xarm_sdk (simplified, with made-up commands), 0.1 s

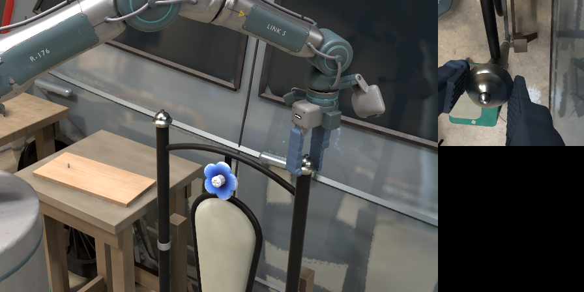R 364 -639 993, 0 1 -100, 71 -70 -1, 46. Base. Camera -802 -616 1623, 88 14 -46, 17 -99 3
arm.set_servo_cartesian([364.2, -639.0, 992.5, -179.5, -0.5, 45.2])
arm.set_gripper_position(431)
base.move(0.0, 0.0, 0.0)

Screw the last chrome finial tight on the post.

arm.set_servo_cartesian([355.9, -643.3, 993.0, -179.2, 0.6, 16.5])
arm.set_gripper_position(346)
base.move(0.1, -0.2, 0.0)
